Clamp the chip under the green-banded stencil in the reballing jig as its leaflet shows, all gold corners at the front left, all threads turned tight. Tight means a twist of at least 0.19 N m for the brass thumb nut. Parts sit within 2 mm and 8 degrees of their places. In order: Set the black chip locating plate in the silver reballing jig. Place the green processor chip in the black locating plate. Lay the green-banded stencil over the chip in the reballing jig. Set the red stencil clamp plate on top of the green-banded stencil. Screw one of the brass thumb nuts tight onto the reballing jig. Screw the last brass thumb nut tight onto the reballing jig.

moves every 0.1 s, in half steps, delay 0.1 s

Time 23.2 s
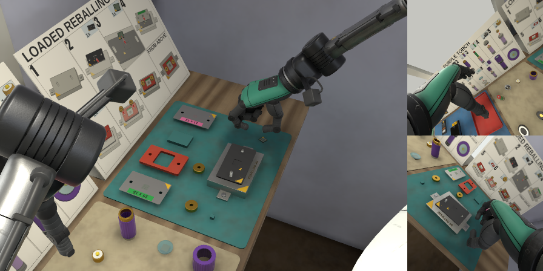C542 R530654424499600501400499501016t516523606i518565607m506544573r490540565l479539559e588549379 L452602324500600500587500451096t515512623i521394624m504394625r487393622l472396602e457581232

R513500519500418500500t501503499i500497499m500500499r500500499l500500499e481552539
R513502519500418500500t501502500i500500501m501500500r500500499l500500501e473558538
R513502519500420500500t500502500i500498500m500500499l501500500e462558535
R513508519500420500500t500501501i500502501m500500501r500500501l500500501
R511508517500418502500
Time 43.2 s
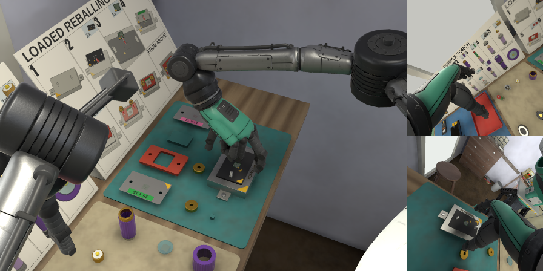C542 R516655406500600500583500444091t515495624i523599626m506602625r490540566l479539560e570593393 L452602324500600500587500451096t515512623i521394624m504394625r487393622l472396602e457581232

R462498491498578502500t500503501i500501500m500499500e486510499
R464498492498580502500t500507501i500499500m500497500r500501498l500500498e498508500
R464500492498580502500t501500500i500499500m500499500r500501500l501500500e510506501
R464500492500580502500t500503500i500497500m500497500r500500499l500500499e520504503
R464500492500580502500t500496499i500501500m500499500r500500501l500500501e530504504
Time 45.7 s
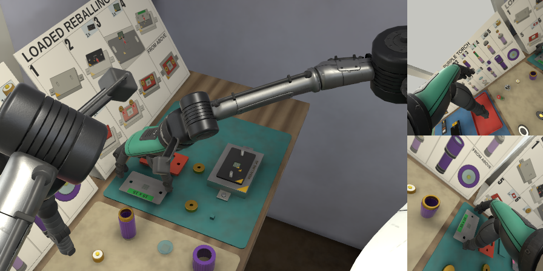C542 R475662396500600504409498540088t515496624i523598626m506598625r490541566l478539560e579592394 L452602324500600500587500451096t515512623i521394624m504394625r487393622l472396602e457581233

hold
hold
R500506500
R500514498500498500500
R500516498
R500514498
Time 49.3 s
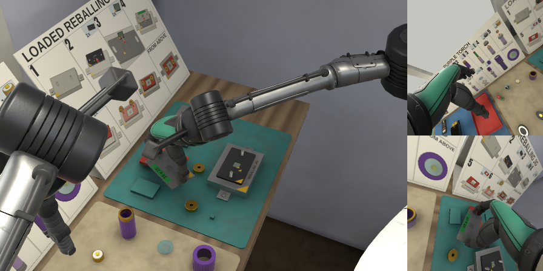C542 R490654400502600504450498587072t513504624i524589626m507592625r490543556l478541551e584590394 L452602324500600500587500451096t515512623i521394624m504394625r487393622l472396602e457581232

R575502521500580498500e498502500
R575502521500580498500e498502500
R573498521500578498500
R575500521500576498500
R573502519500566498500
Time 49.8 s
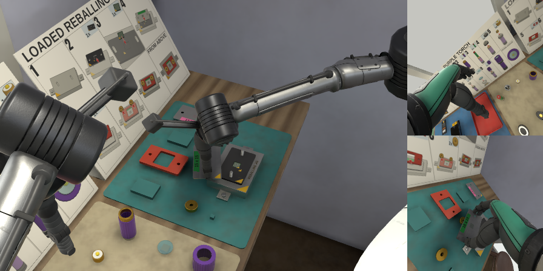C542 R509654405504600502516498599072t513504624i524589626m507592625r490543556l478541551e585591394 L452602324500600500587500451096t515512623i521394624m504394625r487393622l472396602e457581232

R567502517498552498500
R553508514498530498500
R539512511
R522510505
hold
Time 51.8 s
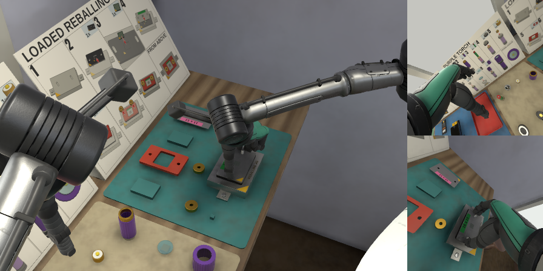C542 R521661408505600500542498591072t513504624i524589626m507592625r490543556l478541551e590594394 L452602324500600500587500451096t515512623i521394624m504394625r487393622l472396602e457581232

hold
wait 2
Rt503521499i499492500m499490499l500501500
Rt502508501i499501501m499499500r500498504l501500501
Rt502491500i499512500m500510500r500496505l501498505
R500500502t502484499i500516499m500514500r500498509l501497506
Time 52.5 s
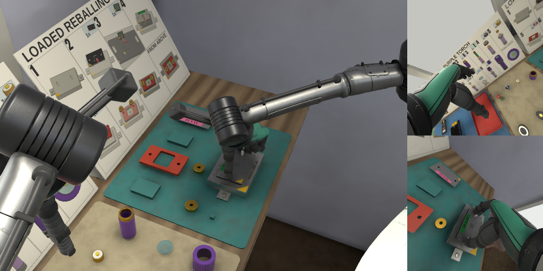C542 R521661408505600500542498591075t514503625i523592627m506593626r490541559l479540553e590594394 L452602324500600500587500451096t515512623i521394624m504394625r487393622l472396602e457581232

Rt502482497i500515497m500514499r500499506l500499506
Rt501487496i500507498m500507499r500500504l500500504
Rt500496499i500502499m500502500r500500502
Rt500500501
hold
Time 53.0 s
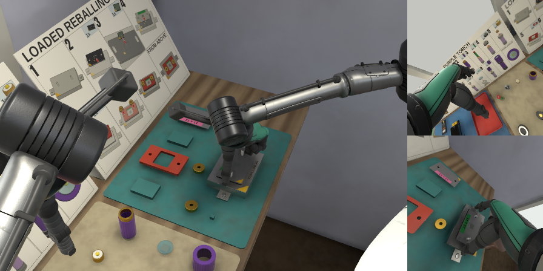C542 R521661409505600500542498591096t515485622i524606624m506607625r490540566l478539559e590594394 L452602324500600500587500451096t515512623i521394624m504394625r487393622l472396602e457581232

Rt500502501
hold
R500498500
R500496498
hold
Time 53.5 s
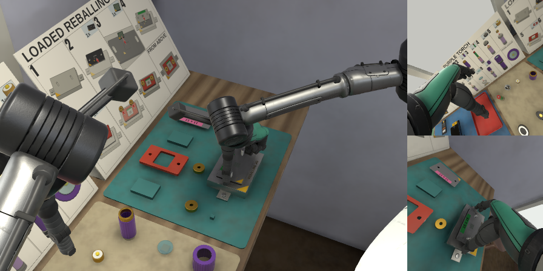C542 R521661409505600500542498591096t515488623i524606624m506607625r490540566l478539559e590594394 L452602324500600500587500451096t515512623i521394624m504394625r487393622l472396602e457581232

R498488500500498500500
R490474503500490500500
R476466504500474500500
R460472505502450502500e508486499
R447484506502432502500
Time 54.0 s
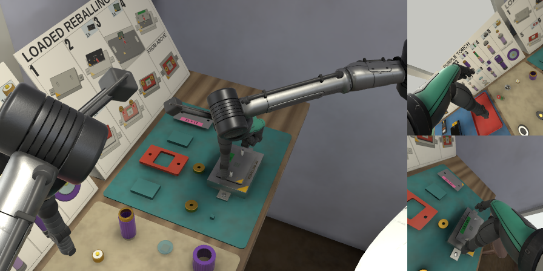C542 R516655409504600501525498597096t515488623i524606624m506607625r490540566l478539559e591592394 L452602324500600500587500451096t515512623i521394624m504394625r487393622l472396602e457581232

R443492508500426502500
R441498510500424502500
R441500510500424504500
R441500510500424504500
R441498510500424504500
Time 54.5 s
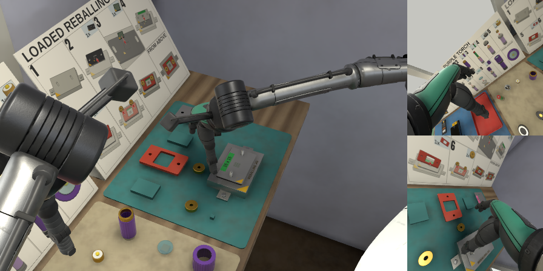C542 R501655412502600503460498592096t515488623i524606624m506607625r490540566l478539559e594592393 L452602324500600500587500451096t515512623i521394624m504394625r487393622l472396602e457581232

R441498510500424504500
R441500510498424504500
R443506510498428504500e482496503
R447518510498438502500e472494504
R459526509500454502500e470498504
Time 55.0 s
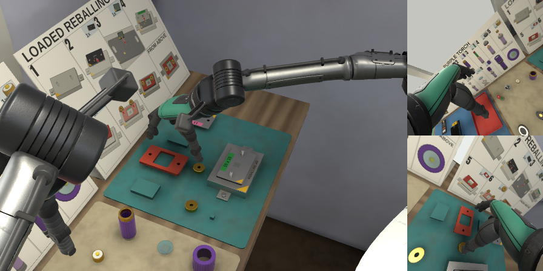C542 R486656414500600501413499550096t515488623i524606624m506607625r490540566l478539559e591592394 L452602324500600500587500451096t515512623i521394624m504394625r487393622l472396602e457581232

R476532504500476502500
R490528501
R498516500
hold
hold
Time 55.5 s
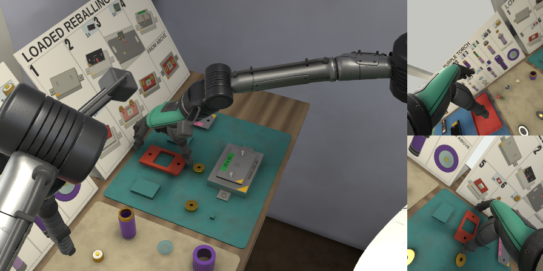C542 R483661415499600501409499540096t515488623i524606624m506607625r490540566l478539559e587593394 L452602324500600500587500451096t515512623i521394624m504394625r487393622l472396602e457581232

hold
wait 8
R500512498
R498524498
R498528498
R500522500
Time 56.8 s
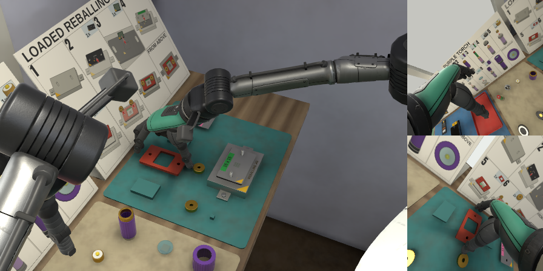C542 R483665414499600501409499541096t515488623i524606624m506607625r490540566l478539559e586594394 L452602324500600500587500451096t515512623i521394624m504394625r487393622l472396602e457581232

hold
R502504500
hold
R500500500
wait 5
Rt500509502i500490502m500495500
hold
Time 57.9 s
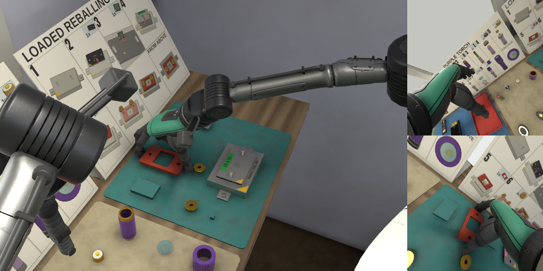C542 R483667414499600501409499541096t515489623i524604624m506606625r490540566l478539559e586594394 L452602324500600500587500451096t515512623i521394624m504394625r487393622l472396602e457581232

Rt500508501i500492501m500495500
Rt499500500i500499500m500495500
Rm500495500
Rm500495500
Rt500501500m500499500
Rt501510502i500495501m500497500r500500499
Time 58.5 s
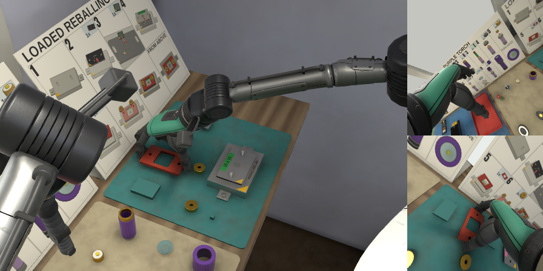C542 R483667414499600501409499541091t515492624i524598625m506598625r490540566l478539559e586594394 L452602324500600500587500451096t515512623i521394624m504394625r487393622l472396602e457581232

Rt501519502i499491501m500493500r500500497l501500498
Rt501525503i499488502m500489500
R500496500r500500497l501501497
R500494500t500523502i499487502m500488500r500500497
R500482500500502502500l500500498
R500466498500508500500r500500497l500500498
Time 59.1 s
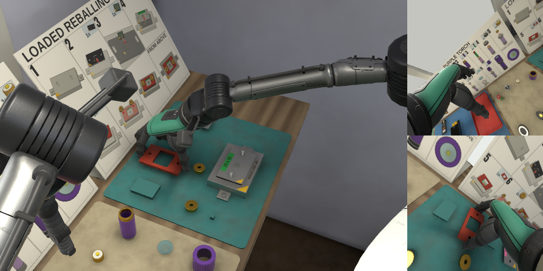C542 R483666414499600501409498541087t515496625i524598626m506598625r490540562l479540556e586594394 L452602324500600500587500451096t515512623i521394624m504394625r487393622l472396602e457581232

R508452497498522500500
R520446495498548500500r500501497l500501498
R534454494500568500500
R549472491500576500500i500486501r500501498l500501498e512490499
R561488490500576500500e510492499
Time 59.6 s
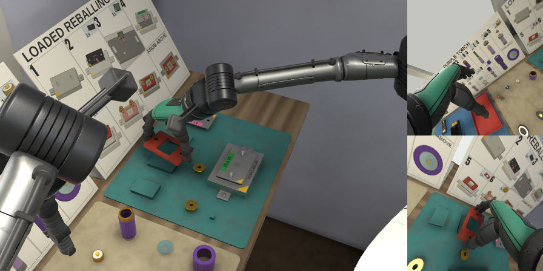C542 R488655414498600501429498571087t515496625i523598626m506598625r490541558l478541553e590592394 L452602324500600500587500451096t515512623i521394624m504394625r487393622l472396602e457581232

R565498488500576498500
R565500488500576498500r500501499l500501499
R565500488498576498500
R567500488498578498500
R567500488498578498500r499501499
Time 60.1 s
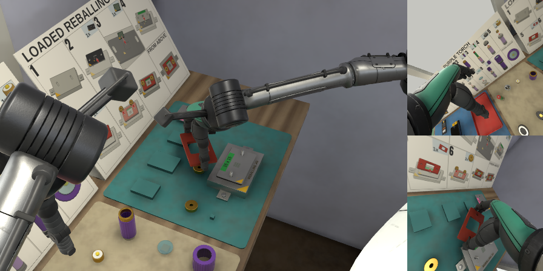C542 R504654411498600501489498599087t514495625i524597625m507597625r490542557l478542551e591592394 L452602324500600500587500451096t515512623i521394624m504394625r487393622l472396602e457582233

R565502488500572498500
R563508488498560496500e500498500
R555512490498542496500e506498498
R539518493498522498500
R524522494
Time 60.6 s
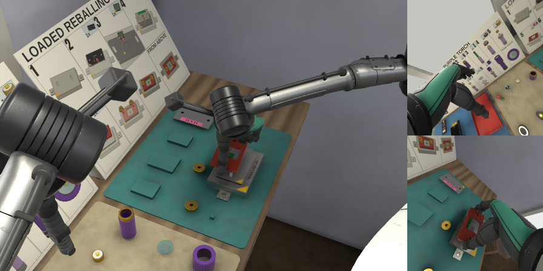C542 R519656409500600502539499592087t514495625i524597625m507597625r490543556l478542551e593592394 L452602324500600500587500451096t515512623i521394624m504394625r487393622l472396602e457581232

hold
R502504500
hold
hold
hold
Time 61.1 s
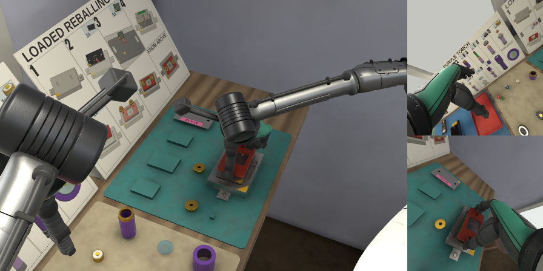C542 R521658408500600501540499592087t514495625i524597625m507597625r490543556l478542551e593593394 L452602324500600500587500451096t515512623i521394624m504394625r487393622l472396602e457581232

R500500500500504500500
R498502500
R498506500
R500508500
R500508500
R500508500
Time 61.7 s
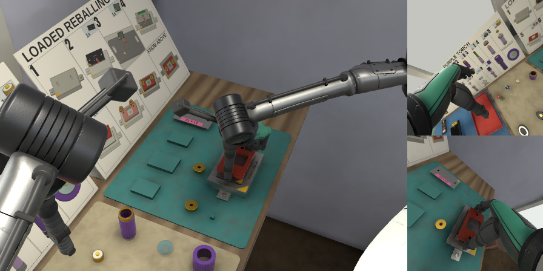C542 R521660409500600501542499591087t514495625i524597625m507597625r490543556l478542551e592593394 L452602324500600500587500451096t515512623i521394624m504394625r487393622l472396602e457581232

R500508500
R500508500t502523502
R500508500
R500506500
hold
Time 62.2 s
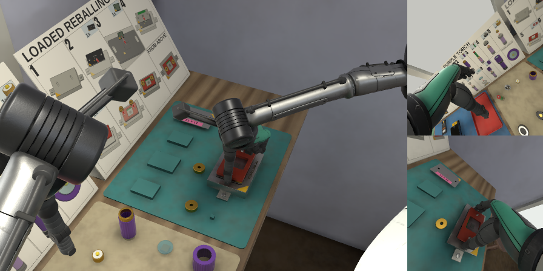C542 R521662409501600501542499591087t515495625i524597625m507597625r490543556l478542551e592594394 L452602324500600500587500451096t515512623i521394624m504394625r487393622l472396602e457581232

hold
Rt501513502i499493501m500493500
R500498500t500501500i500499500m500499500
R500496500t500499500i500501500m500501500
R500492500t500499500i500502500m500502500
R500480498t500499500i500502500m500502500
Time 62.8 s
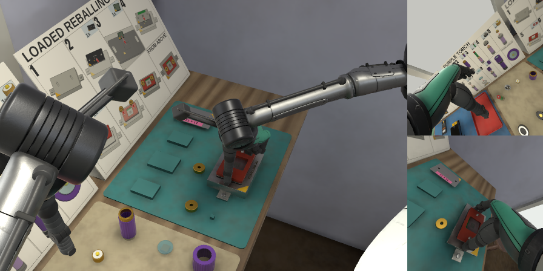C542 R521662409500600501542499591092t515493624i524599625m507599625r490543556l478542551e592594394 L452602324500600500587500451096t515512623i521394624m504394625r487393622l472396602e457581232

R500468498t500498500i500502500m500503500
R500476500t500496499i500505499m500507500r500498502l500499501
R500490500i500505499r500498506l501498505
Rt501498499i500504499r500500505l500499503
Rr500500503l501499505
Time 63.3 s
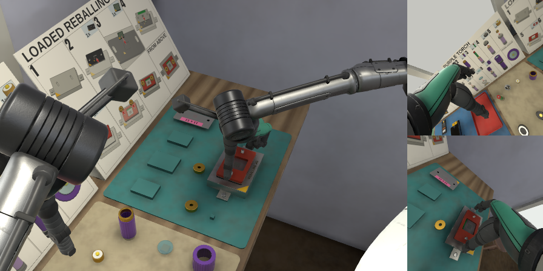C542 R521657408500600501542499591096t515489623i524605624m507606625r490541561l478540555e593593394 L452602324500600500587500451096t515512623i521394624m504394625r487393622l472396602e457581232

R500498500500498500500t500502501i500493501m500497500r500499505l501499505
R492490499502480500500t500508501i500487501m500491500
R486484501502460500500t500513501i500485501m500488500
R482484501500440500500t500514500i500487500m500488500
R482490499498428500500t500512500i500487500m500488500
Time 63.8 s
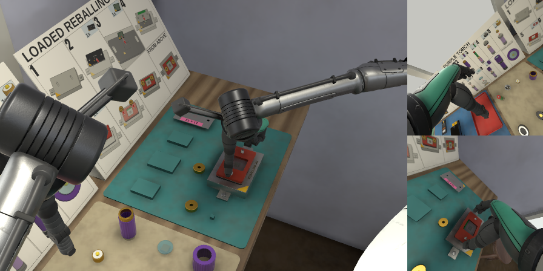C542 R518655409500600502518498598076t515501624i524589625m507594625r490540566l479539560e597593393 L451602324500600500587500451096t515512623i521394624m504394625r487393622l472396602e457581232

R482496499500422500500t500512500i500487500m500488500
R482498501500420502500t500515500i500487500m500488500
R482498501500420502500t500513500i500495500m500488500
R482498501500420502500t500505500m500493500
R480500499500420500500t500503500i499496500l500500499
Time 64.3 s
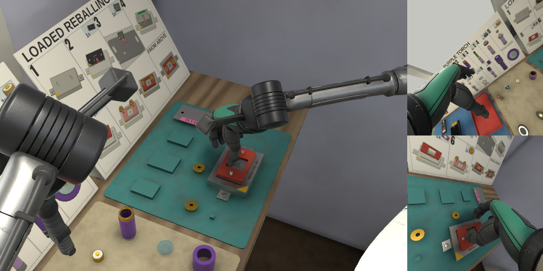C542 R513654409500600501451499587042t515519624i524575625m507576625r490540566l479539560e611595389 L452602324500600500587500451096t515512623i521394624m504394625r487393622l472396602e457581232

R480500501500420500500t500499500i500498500m500498500l500499500
R482498501500420502500t500502500i500499500l500499500
R482498503500420502500t501511498i500496499m500493498r500501498l500500499
R482500503500420502500t500502500i500499500m500499500r500501500l500501500
R480502503498420502500t500508498i499495499m500496499r500501499l501501499
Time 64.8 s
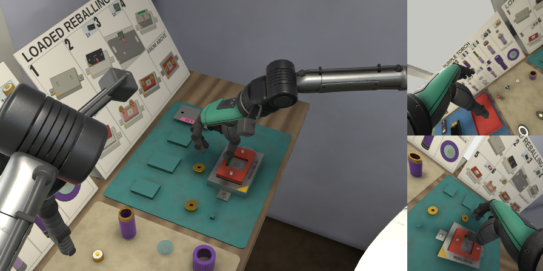C542 R509654409500600501406500534031t516525623i524570625m507571624r490540565l478539559e614595387 L452602324500600500587500451096t515512623i521394624m504394625r487393622l472396602e457581232

R480504503498420500500t499496501i500502501m500501501r500500501l501500501
R482506503500420500500
R482508501500420500500e448492523
R484510501500420500500i500501500r500500501e434492522
R486510503500420500500e429490519
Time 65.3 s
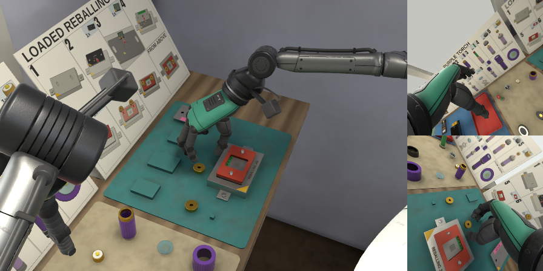C542 R504656409500600501407500464035t515522624i524572626m507572625r490540566l479539560e602594392 L452602324500600500587500451096t515512623i521394624m504394625r487393622l472396602e457581232

R490518499500424500500e425496517
R492524499500444502500
R494528500500466500500
R498520500500484500500
hold
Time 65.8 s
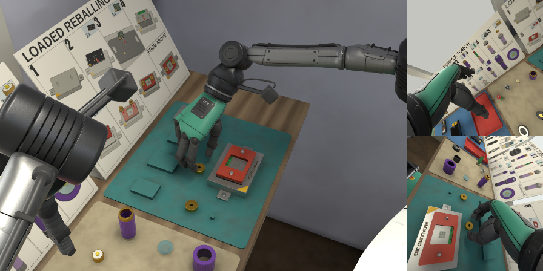C542 R502662409500600500430500428036t515522624i524572626m507572625r490540566l479539560e589594394 L451602324500600500587500451096t515512623i521394624m504394625r487393622l472396602e457581232

hold
hold
hold
R498510500
R498520500
R500524500
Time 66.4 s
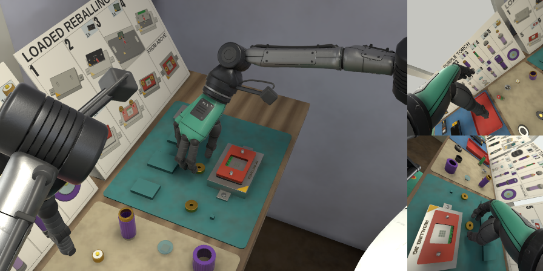C542 R502663409500600500430500428036t515522624i524572626m507572625r490540566l479539560e588595394 L452602324500600500587500451096t515512623i521394624m504394625r487393622l472396602e457581232

R500518500
R500510500
hold
hold
Rt500503500i500497500m500497500
Rt500506500i500494500m500495500
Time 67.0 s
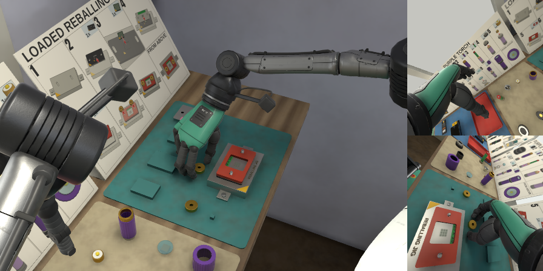C542 R502666409500600500430500428035t515522624i524572626m507572625r490540566l479539560e587595394 L452602324500600500587500451096t515512623i521394624m504394625r487393622l472396602e457581232

Rm500495500
Rt500505500i500494500m500495500
Rt500505500i500494500m500495500
Ri500494500m500495500
Rt500499500i500499500m500495500
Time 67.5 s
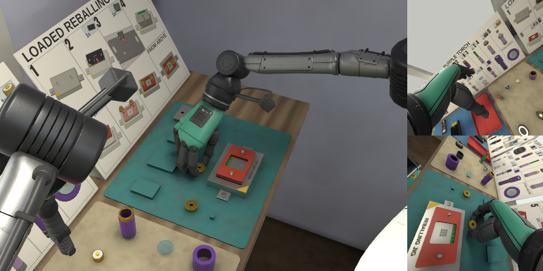C542 R502666409500600500430500428020t515529625i524564626m507564625r490540566l479539560e587595394 L452602324500600500587500451096t515512623i521394624m504394625r487393622l472396602e457581232

Rt500502499i500497499m500499499
Rt501509498i499495499m500498499r500500499l500500499
Rt502515496i499493498m499497498r500500497l500500497
R502496498t502512497i499494498l501500497
R500480498500488500500t501512497i499493498m500495498r500500497
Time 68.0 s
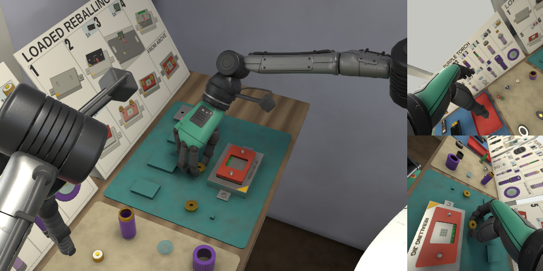C542 R502666409500600500430500428018t515530624i524563626m506563625r490540564l479539558e588595394 L452602324500600500587500451096t515512623i521394624m504394625r487393622l472396602e457581232

R500460500500470500500r500500497l501501497
R506446502500442498500
R516444505500420498500t502513496i498492497r500500497e438482500
R534458508500406498500t502514496i498491497m499494498r500500497l500500498
R549472513500402498500t503515496l500500498
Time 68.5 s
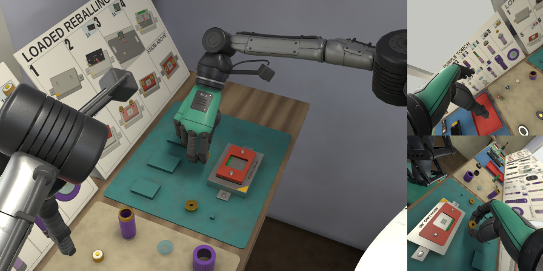C542 R505655410499600500476500403017t514530624i524562626m506562625r490540560l479540554e577593394 L451602324500600500587500451096t515512623i521394624m504394625r487393622l472396602e457581232

R559488514500402498500r500501497l500500498
R561494514500402498500l500501498
R563500516500408498500e490490499
R559504516500418498500
R547510511500448498500t502515496r500501499l500501499
